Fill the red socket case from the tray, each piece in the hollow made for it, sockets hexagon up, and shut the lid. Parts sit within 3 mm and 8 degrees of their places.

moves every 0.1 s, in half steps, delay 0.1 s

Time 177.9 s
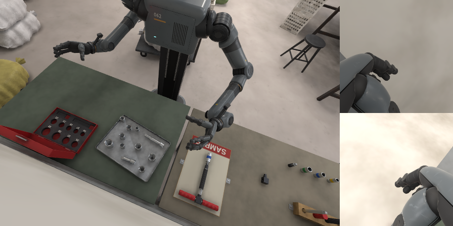C560 R391647404502482402405470504096t517487622i529606624m506607625r482607621e466646518 L536638305402483503499520598096t517513622i529394624m506393625r482393621e624652406

hold
R500494500 L500494500
R500480500e500482500 L500480500e500482500
R500464500e500464500 L500464500e500464500
R500458500e500456500 L500458500e500456500
R500464500e498458499 L499464502e499460502
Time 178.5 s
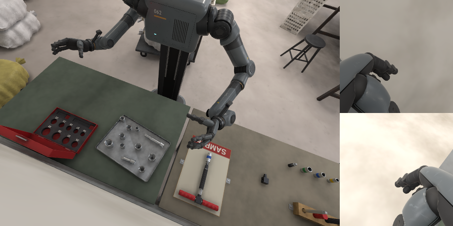C560 R391641404502482402405470504096t517487622i529606624m506607625r482607621e466642518 L537633305402483503499520598096t517513622i529394624m506393625r482393621e624648406

R500476500e497470501 L500476500e499472502
hold
hold
hold
B500500503
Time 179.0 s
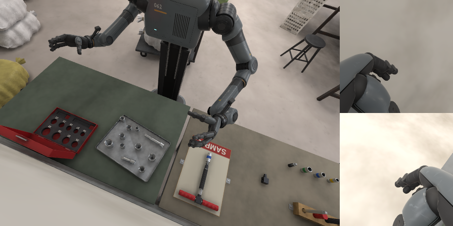C560 R391637404502482402405470504096t517487622i529606624m506607625r482607621e465636518 L536629305402483503499520598096t517513622i529394624m506393625r482393621e624642406

B498500511
B497500521
B496500531
L504500502 B495500538
B493500546
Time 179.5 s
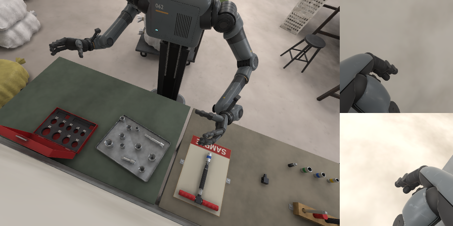C560 R395637396508482402405470497096t517487622i529606623m506607625r482607621e463636516 L547628308402483496492520598096t517513622i529394624m506393625r482393621e627642412

R501500498 B492500553
L501498503 B492500560
B491499565
L502500501 B490499570
R502498501 B489499574
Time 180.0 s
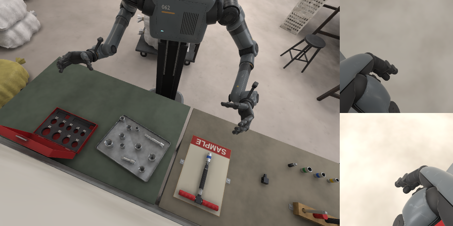C560 R415637371532482407408470474096t517487622i529606623m506607625r482607621e450636503 L585629323406483472469520593096t517513622i529394624m506393625r482393621e636642446

R502498501 B489499578
B489499580
B489499580
B488499581
B488499580
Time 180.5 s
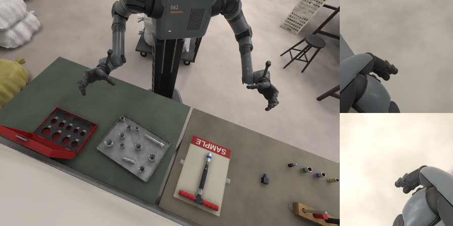C560 R444637350556482419419470450096t517487622i529606623m506607625r482607621e442637488 L620629350417483447445520581096t517513622i529394624m506393625r482393621e636642478

B489499578
B490499574
B490499571
B491499566
B492499560
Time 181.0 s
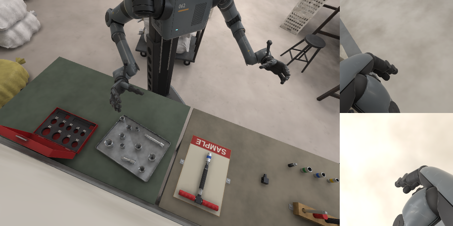C560 R479637337577482439437470429096t517487622i529606623m506607625r482607621e438637469 L647629388435483426424520562096t517513622i529394624m506393625r482393621e626642516

B492499553
R498500499 B493499545
L499500497 B494499538
B496499530
R498502499 L499500497 B497499522
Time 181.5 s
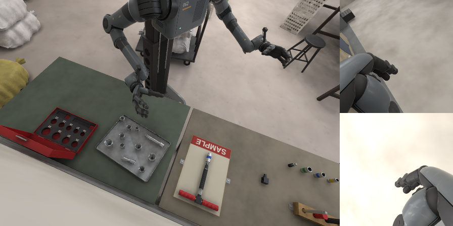C560 R503636334587482455451470418096t517487622i529606623m506607625r482607621e438636454 L659628416451483415413520546096t517513622i529394623m506393625r482393621e611642541

B498499513
R498500499 L499500497 B499499503
B500499489
B501499471
R498500499 L500500496 B501499453
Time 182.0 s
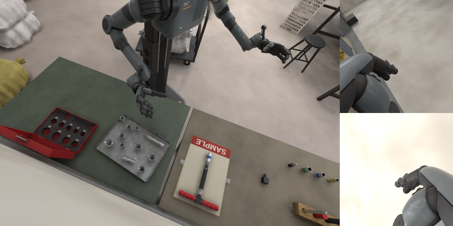C560 R501636335587482454450470419096t517487622i529606623m506607625r482607621e437636456 L657628415450483415414520547096t517513622i529394623m506393625r482393621e612642540

B500499442
R496500500 B499499439
L497498501 B500499443
R499500502 B500499452
B500499468
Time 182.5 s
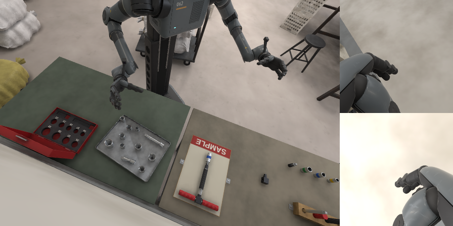C560 R470637342575482436434470431096t517487622i529606623m506607625r482607621e434636474 L640628386433483428426520564096t517513622i529394623m506393625r482393621e623643518

R505500498 B499499487
L503500503
hold
hold
hold
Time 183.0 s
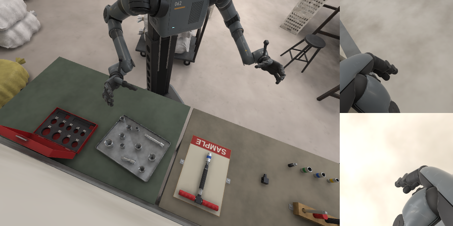C560 R467637344573482434433470433096t517487622i529606623m506607625r482607621e434636476 L639628384431482429427520566096t517513622i529394623m506393625r482393621e624642516

hold
hold
hold
B500500500
Rm500495500r500499500
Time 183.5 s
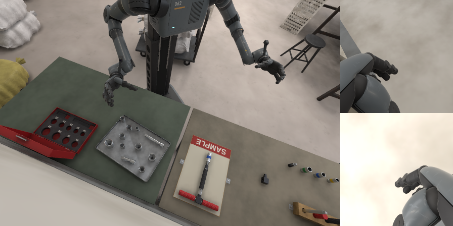C560 R467637344573482435433470433096t517487622i529606623m506607625r482607621e434636476 L639628384431483429427520566096t517513622i529394623m506393625r482393621e624642516

Rm500471496r502482501
Rm500447478r504452490
Ri500499500m500448461r505439462
Rm500469457r503457451
Rr501483463
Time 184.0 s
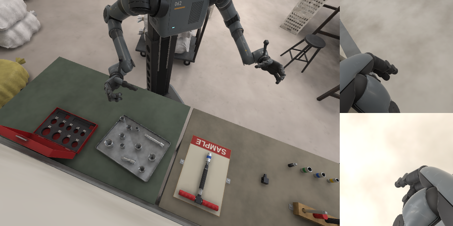C560 R467637344573482435433470433072t517487622i529605624m506546587r487543587e434636476 L639628384431483429427520566096t517513622i529394624m506393625r482393621e624642516

Rr500497481
Rm500499497r500500492
R503500499t500502501i499494502r500500495
R513502495504494502500t500507502i499487502m500500499r500500498
R528506490509486504500t500511502i499485501
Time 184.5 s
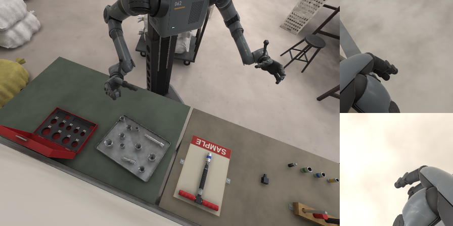C560 R469637343575483436434470431065t517490623i528598625m506544575r487540567e434636475 L639628384431483429427520566096t517513622i529394623m506393625r482393621e624642516

R542512483516480504500t500511501i499489500
R551514478521478507500t500512500i499491499
R553516477523478507500t500510500i499489500
R552516479524478510500t500511500i499491500
R550516480525478513500t500511500
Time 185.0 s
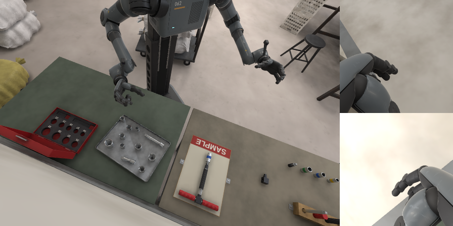C560 R481641338586497449449480416040t517506624i527581625m506544575r487540567e431637470 L639628384431483429427520566096t517513622i529394624m506393625r482393621e624642516

R547518481529480514500t500503500i500496500
R543518479531482515500t501514499i499483497m500500498r500500498
R539518480530486517500t500499500i500499500m500499500r500501500
R531520478531490519500t499498499i500503500m500500501r500500501
R525522478532494522500t499497500i501509501m500500501r500500501
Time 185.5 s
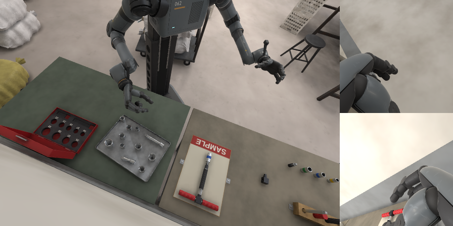C560 R494647333592521466466498406025t517516624i526571624m506543574r487541566e438648462 L639628384431483429427520566096t517513622i529394624m506393625r482393621e624642516

R516522478529498523500
R507522479527502524500
R497528475524506525500
R492538473524510525500
R484546471521514526500e502508455
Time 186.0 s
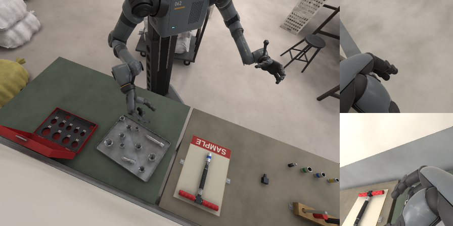C560 R495656326582552474461516409029t517515624i526577625m506544575r487540567e442655445 L639628384431483429427520566096t517513622i529394623m506393625r482393621e624642516

R476550468519518527500e503506458
R470550468514520528500
R466548468511522526500
R467542471508522523500
R470536474505522519500
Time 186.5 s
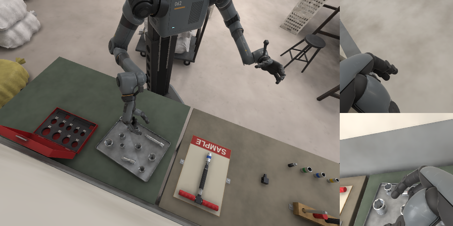C560 R487669318563571469442517420029t517515624i526577625m506544575r487540567e443657437 L639628384431483429427520566096t517513622i529394624m506393625r482393621e624642516

R474532480502520516500
R477526484499516513500
R481520488501512509500
R487514490500510506500
R492508494
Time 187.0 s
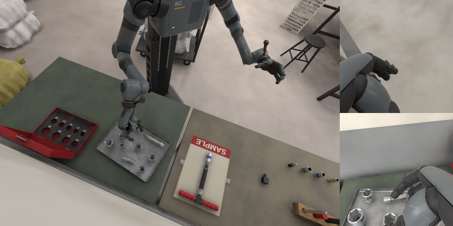C560 R479676313548579462429510430029t517515624i526577625m506544575r487540567e448659433 L639628384431483429427520566096t517513622i529394623m506393625r482393621e624642516

R498504499499502502500
hold
hold
R504508480
R509518458
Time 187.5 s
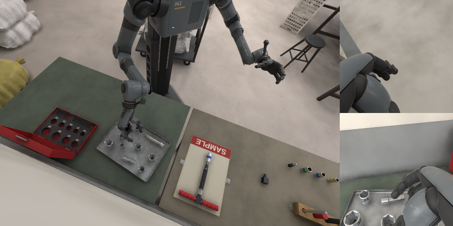C560 R479677312547579460427509432029t517515624i526577625m506544575r487540567e449660433 L639628384431483429427520566096t517513622i529394624m506393625r482393621e624642516

R516526437e515500443
R522532422e521498431
R522536416
R523538414
R521538418
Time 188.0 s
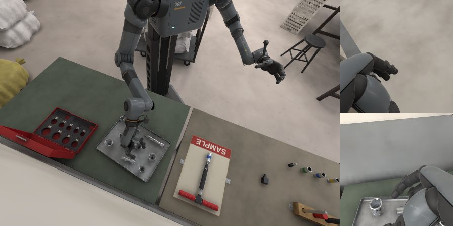C560 R484686292547579461427509432029t517515624i526577625m506544575r487540567e455660417 L639628384431483429427520566096t517513622i529394623m506393625r482393621e624642516

R519538430
R514534452
R508528471
R504516486
hold
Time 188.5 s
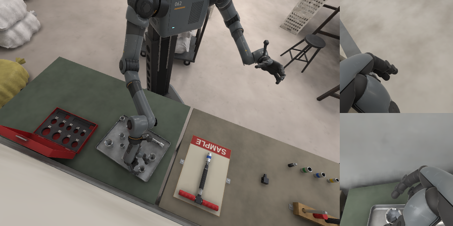C560 R487695277547579460427509432029t517515624i526577625m506544575r487540567e464657403 L639628384431483429427520566096t517513622i529394623m506393625r482393621e624642516

hold
R496514500t500505500i500497500
R494530500t500507500i499495500
R496536498
R500534500t500505500i499495500
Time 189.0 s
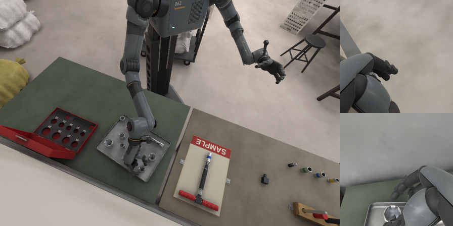C560 R487700277547579460427509432022t517520624i526573625m506544575r487540567e465657402 L639628384431483429427520566096t517513622i529394623m506393625r482393621e624642516

R500520500499500502500t500499500i499495500
Ri499495500
Ri499495500
Ri499495500
Rt500502500i500499500
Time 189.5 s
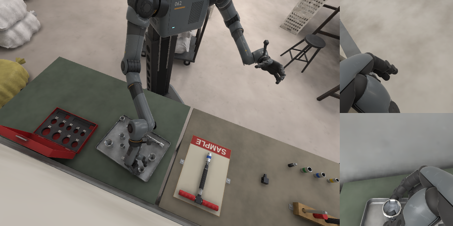C560 R487703277546579460427508432019t517520624i525566625m506544575r487540567e466658402 L639628384431483429427520566096t517513622i529394623m506393625r482393621e624642516

Rt501507499i500496499m500500499r500500499
Rt501512498i499492497m500500497r500500497
Rt501513497i499489496
R500496500m500500497r500500497
R500478500t502512498i499488497m500500497r500500497e487496501
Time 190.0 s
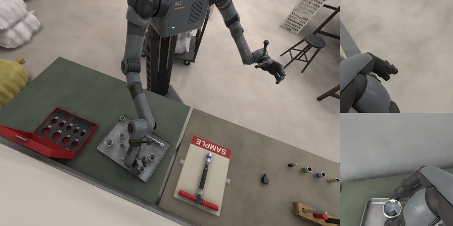C560 R487703277546579460427508432015t516523623i525565624m506544572r487540564e466658402 L639628384431483429427520566096t517513622i529394624m506393625r482393621e624642516

R492458503t502509499i499490498m500500497r500500497
R462458512500506500500t502506500i499494499m500500497r500500497
R429466524500512500500t503505499m500500497r500500497
R411480532500516500500t502507499i499493498m500500497r500501498
R403492535500520500500t502509498i499492497m500500497r500501498
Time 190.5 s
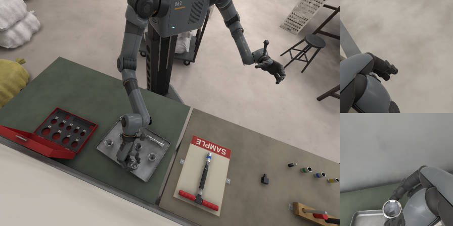C560 R473694282543579457422508438016t516522624i525565625m506544567r487541559e458658408 L639628384431483429427520566096t517513622i529394624m506393625r482393621e624642516

R400498536500522500500t502510498i499491497m500500497
R403498535500524500500t502511498i499490497m500501498r500501498e472502536
R403498535500526500500t502512498i499489497e475500533
R403498535500526500500m500501499r500501499e481500531
R403498535500526500500e484500528
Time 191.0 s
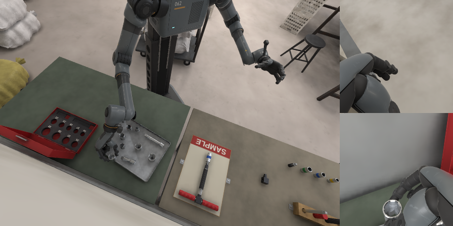C560 R446694291532579448410508458016t516523623i525565625m506545564r486542557e451658418 L639628384431483429427520566096t517513622i529394623m506393625r482393621e624642516

R403500535500526500500e485500526
R402500537500526500500e484498523
R404498538499526502500e485496520
R403498535501524503500
R403500535502522501500
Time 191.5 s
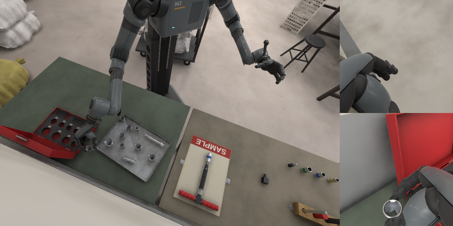C560 R418693301518579442402508481016t516523623i525565625m506545563r486543557e447658424 L639628384431483429427520566096t517513622i529394624m506393625r482393621e624642516

R410502534500520500500
R419504529500518500500
R439510522500512500500
R461514514499508502500
R482510507
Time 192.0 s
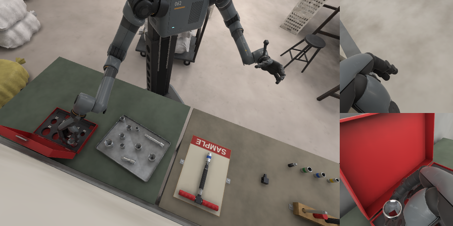C560 R398696308510579440401509494016t515523623i525565625m506545563r486543557e444657426 L639628384431483429427520566096t517513622i529394624m506393625r482393621e624642516

Rt504511498i499488496
hold
hold
hold
hold
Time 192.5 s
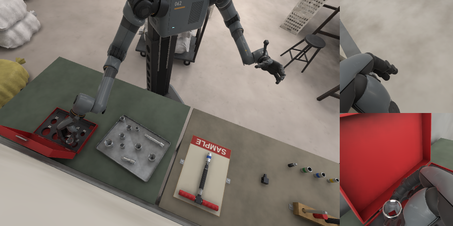C560 R398696308510579440400508495016t517523624i525565625m506545563r486543557e444657426 L639628384431483429427520566096t517513622i529394624m506393625r482393621e624642516

R501502498503500499500
R500504496503500497500
R500506496503500497500
R501508498501500498500
R502510501
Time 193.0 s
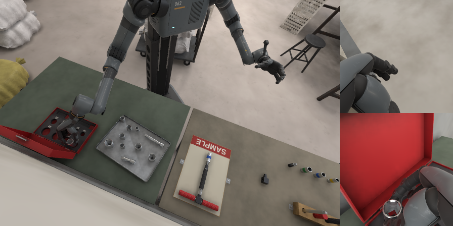C560 R398697307511580441401510495016t517523624i525565625m506545563r486543557e444656424 L639628384431483429427520566096t517513622i529394624m506393625r482393621e624642516

R501510503e495498502
R499508502
R500508500
R501508498
R500510500
